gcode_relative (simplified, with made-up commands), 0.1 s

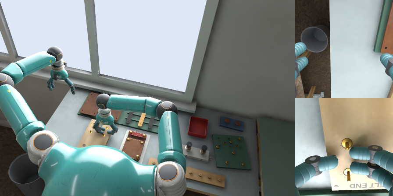R 423 129 21, -1 0 -100, 0 100 0, 14, tips 0 -16 129, 12 15 130, -12 15 130. L 553 416 132, 0 1 -100, -1 -100 -1, 107, tips 0 63 146, 12 -62 146, -12 -62 146. Base. Camera -372 -207 1158, 69 12 -71, 23 -97 7

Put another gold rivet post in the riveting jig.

T1 G91 G1 X-1.5 Y0.9 Z7.3 A0.0 B0.0 C0.0 S14.4
T2 G91 G1 X0.0 Y0.0 Z0.0 A0.0 B0.0 C0.0 S107.6
